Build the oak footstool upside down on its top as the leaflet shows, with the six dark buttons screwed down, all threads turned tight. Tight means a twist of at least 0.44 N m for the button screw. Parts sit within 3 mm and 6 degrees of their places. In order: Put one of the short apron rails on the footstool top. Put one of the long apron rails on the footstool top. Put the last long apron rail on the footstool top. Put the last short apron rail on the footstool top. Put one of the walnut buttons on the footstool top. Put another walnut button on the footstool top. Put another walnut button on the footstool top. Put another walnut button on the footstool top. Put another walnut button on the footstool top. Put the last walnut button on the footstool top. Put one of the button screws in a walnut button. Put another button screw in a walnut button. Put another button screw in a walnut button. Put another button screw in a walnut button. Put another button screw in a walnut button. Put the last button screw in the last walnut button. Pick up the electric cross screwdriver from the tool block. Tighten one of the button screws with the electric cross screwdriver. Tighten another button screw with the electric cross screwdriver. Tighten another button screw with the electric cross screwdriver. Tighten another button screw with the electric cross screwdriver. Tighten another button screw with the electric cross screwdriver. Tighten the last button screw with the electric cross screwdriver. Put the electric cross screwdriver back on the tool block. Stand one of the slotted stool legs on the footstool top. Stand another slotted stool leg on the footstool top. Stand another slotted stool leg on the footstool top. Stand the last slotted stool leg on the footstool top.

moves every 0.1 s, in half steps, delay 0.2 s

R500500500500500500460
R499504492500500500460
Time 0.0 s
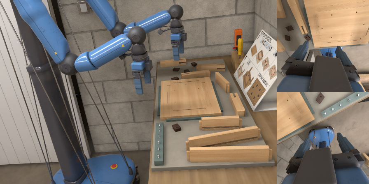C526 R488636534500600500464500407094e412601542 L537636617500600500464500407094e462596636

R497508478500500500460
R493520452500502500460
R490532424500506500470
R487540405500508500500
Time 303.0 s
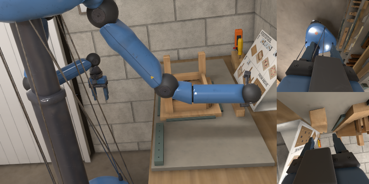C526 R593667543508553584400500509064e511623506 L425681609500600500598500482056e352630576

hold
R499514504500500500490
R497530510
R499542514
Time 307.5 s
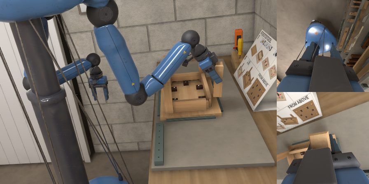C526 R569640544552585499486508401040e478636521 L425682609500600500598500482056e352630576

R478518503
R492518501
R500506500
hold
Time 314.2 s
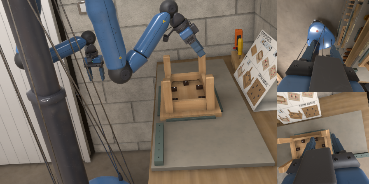C526 R554609546553585495491500400056e468607518 L424652609500600500598500482056e352600576

hold
hold
R498500499
hold
L500500500
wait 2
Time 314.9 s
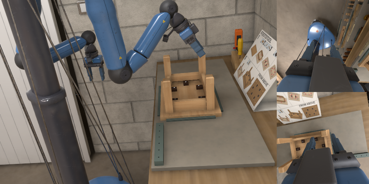C526 R554609546553585495491500400056e468607518 L424652609500600500598500482056e352600576

hold
hold
hold
hold
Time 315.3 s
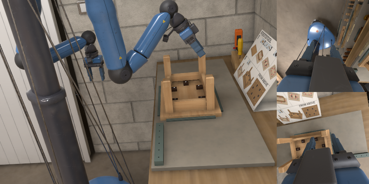C526 R554609546553585495491500400056e468607518 L424652609500600500598500482056e352600576

hold
hold
hold
hold
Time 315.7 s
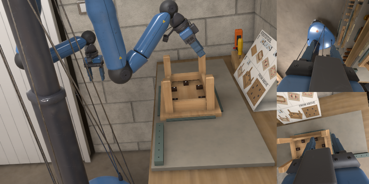C526 R554609546553585495491500400056e468607518 L424652609500600500598500482056e352600576

done
